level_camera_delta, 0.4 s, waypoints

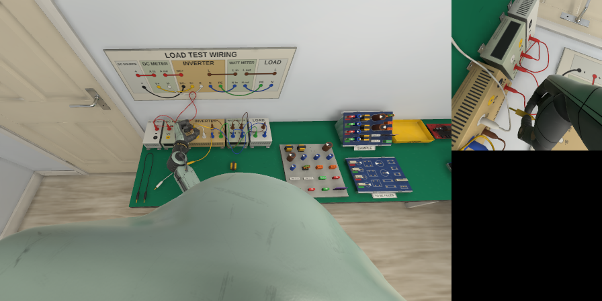R -159 744 546, 60 31 74, -77 -1 63, 0, tips 22 42 128, 25 65 131, 8 54 74, -14 52 66. Base. Head 15 61. Camera 884, 0 88 48, 100 0 0

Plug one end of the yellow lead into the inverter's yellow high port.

R503513491t501510495i502490493m500500500r500500501 B500500500 E501500
